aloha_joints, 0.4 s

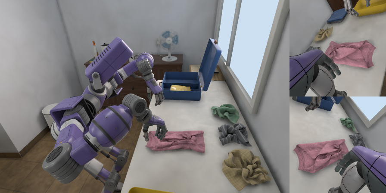R joints 139 67 -78 117 102 -80 9, 460 -201 164, -10 -10 -99, 70 70 -14, 40, tips 15 19 124, 21 74 125, 4 74 125, -12 75 122. L joints 149 54 -86 131 96 -78 45, 411 98 162, -11 9 -99, -81 57 14, 40, tips 15 -19 124, 21 -74 125, 4 -74 125, -12 -75 122. Torso joints 283. Base. Camera 589 -750 690, -23 84 -49, 97 22 -7
[2.603, 0.936, -1.494, 2.284, 1.669, -1.357, 0.793, 0.42, 0.015, -0.019, 0.124, 0.021, -0.074, 0.125, 0.004, -0.074, 0.125, -0.012, -0.075, 0.122, 2.422, 1.161, -1.362, 2.048, 1.777, -1.398, 0.154, 0.42, 0.015, 0.019, 0.124, 0.021, 0.074, 0.125, 0.004, 0.074, 0.125, -0.012, 0.075, 0.122, 0.283, 0.000, 0.000, 0.000]

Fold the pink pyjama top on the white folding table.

[2.594, 0.914, -1.498, 2.299, 1.635, -1.341, 0.850, 0.42, 0.015, -0.019, 0.124, 0.021, -0.075, 0.125, 0.004, -0.074, 0.125, -0.012, -0.075, 0.122, 2.410, 1.163, -1.362, 2.068, 1.770, -1.376, 0.183, 0.42, 0.015, 0.020, 0.124, 0.021, 0.074, 0.125, 0.004, 0.074, 0.125, -0.012, 0.075, 0.122, 0.283, 0.000, 0.000, 0.000]
